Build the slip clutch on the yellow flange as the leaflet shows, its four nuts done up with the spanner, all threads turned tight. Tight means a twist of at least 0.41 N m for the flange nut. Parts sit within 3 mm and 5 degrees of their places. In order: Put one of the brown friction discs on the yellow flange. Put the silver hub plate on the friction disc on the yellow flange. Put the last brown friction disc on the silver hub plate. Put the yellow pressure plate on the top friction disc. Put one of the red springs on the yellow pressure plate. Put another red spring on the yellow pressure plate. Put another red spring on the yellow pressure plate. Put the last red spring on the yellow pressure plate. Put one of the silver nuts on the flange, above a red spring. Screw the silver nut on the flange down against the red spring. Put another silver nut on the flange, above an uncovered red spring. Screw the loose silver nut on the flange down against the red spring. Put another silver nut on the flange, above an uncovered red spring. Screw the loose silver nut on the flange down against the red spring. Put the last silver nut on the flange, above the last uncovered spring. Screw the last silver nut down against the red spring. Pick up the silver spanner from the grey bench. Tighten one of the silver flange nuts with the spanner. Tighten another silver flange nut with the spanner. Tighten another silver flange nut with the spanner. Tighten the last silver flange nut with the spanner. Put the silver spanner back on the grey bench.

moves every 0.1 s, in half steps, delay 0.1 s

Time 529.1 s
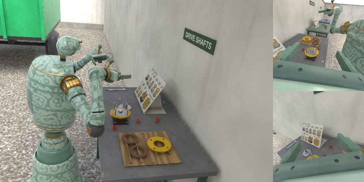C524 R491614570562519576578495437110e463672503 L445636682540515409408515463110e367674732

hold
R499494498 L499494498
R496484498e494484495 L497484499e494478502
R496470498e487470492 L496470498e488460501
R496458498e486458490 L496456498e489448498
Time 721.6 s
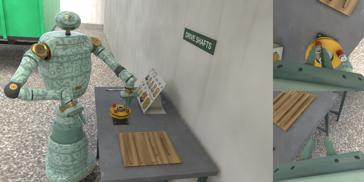C524 R436696546559570460443501418033e340643537 L503691606500600499403500474016e483649675

L498498501501606502500e494506495
L498498501500566500500
L497498499500524500500
hold
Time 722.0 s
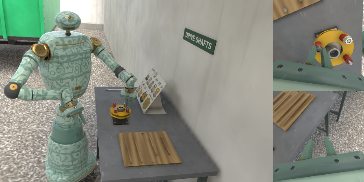C524 R437696546559570460443501418033e340643537 L503691606500600500406500535016e482650675

hold
L498498501498500501509
hold
hold
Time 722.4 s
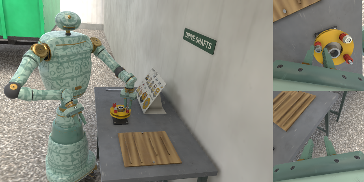C524 R436696546559570460443501418033e340643537 L502691606499600499407500536025e482650675

L500500500
L500500500502492499500
L500500500502452499500
L500498500500412500500
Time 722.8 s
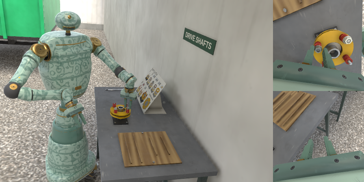C524 R436696546559570460443501418033e340643537 L502691606500600500404500530025e482650675

L500498500500392500500
L500498500500388500500
L498500501500388500500
L498500501500390500500e499500503
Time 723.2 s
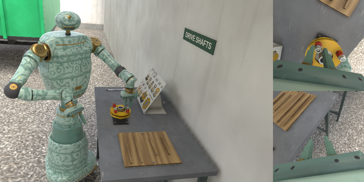C524 R436696546559570460443501418033e340643537 L503691606499600499412499452025e483649675

L501498502502388499500
L500498500502388499500
L498500501499390498500
L498500501499390498500
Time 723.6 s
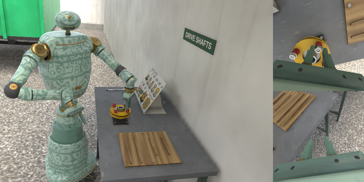C524 R436696546559570460443501418033e340643537 L502691606499600500476499403025e483648675

L501500502500388500500
L500498500500388500500e501498497
L500498500500388500500
L498498501500388500500
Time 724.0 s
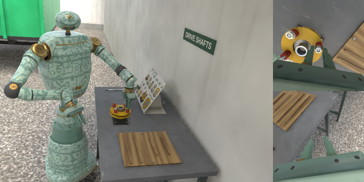C524 R436696546559570460443501418033e340643537 L503691606500600499557499418025e484648676

L500498500500390500500
L500500500500390500500
L498500501500388500500
L498498501500388500500
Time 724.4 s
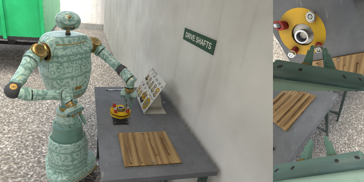C524 R436696546559570460443501418033e340643537 L503691606500600499599500487025e485646676

L501498502500390500500e502498499
L501500502500396500500
L498500501500434500500
L498498501500478500488
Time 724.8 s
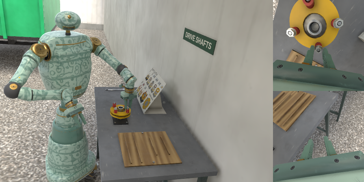C524 R436696546559570460443501418033e340643537 L503691606500600499580501560025e485646676

hold
hold
hold
L500500500500508500500
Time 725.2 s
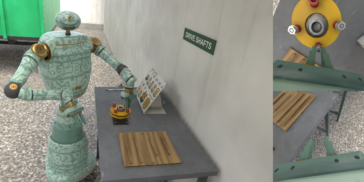C524 R436696546559570460443501418033e340643537 L503691606500600499578501563016e486645677

L500500500500546500500
L500500500500588500500
L500500500501608502500
L500500500501612502500
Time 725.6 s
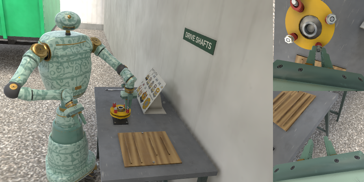C524 R436696546559570460443501418033e340643537 L503691606500600499597500524016e485646676

L500500500498612501500e493510497
L499500498498612501500
L497500499500610500500
L497500499500612500500
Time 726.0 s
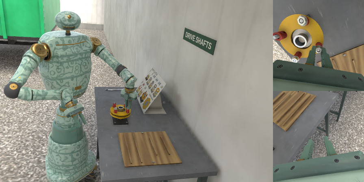C524 R436696546559570460443501418033e340643537 L503691606499600499583500444016e484647676

L497500499500612500500
L497500499498612501500
L498500501498612501500e493508497
L498500501500610500500
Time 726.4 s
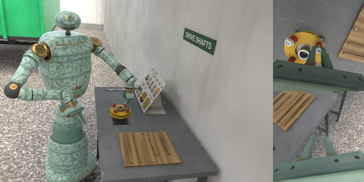C524 R437696546559570460443500418033e340643537 L503691606500600499513499401016e484647676

L498500501500610500500
L498500501500610500500
L498500501501612502500
L498500501501612502500e495508496
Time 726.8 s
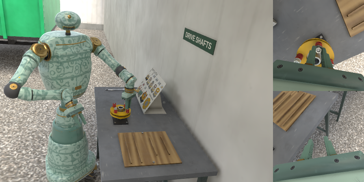C524 R436696546559570460443500418033e340643537 L503691606500600499436499424016e483648675

L498500501500612500500
L498500501498612501500
L498500501498612501500
L498500501500604500500
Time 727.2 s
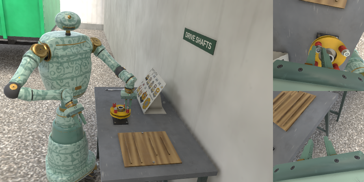C524 R436696546559570460443501418033e340643537 L503691606500600499400500497016e482650675

L498500501500564500500
L498500501500524500500
hold
hold
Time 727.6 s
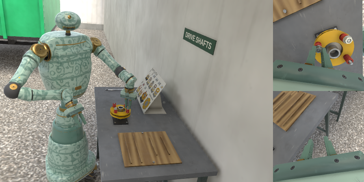C524 R436696546559570460443501418033e340643537 L503691606500600499407500536016e482650675

L498500501500498500509
hold
hold
hold
L500498500500492500500
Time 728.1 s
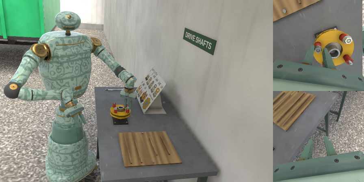C524 R436696546559570460443501418033e340643537 L502692606500600499407500536025e482650675

L500498500500454500500
L500498500500412500500e498500497
L501498502500394500500
L498500501500390500500
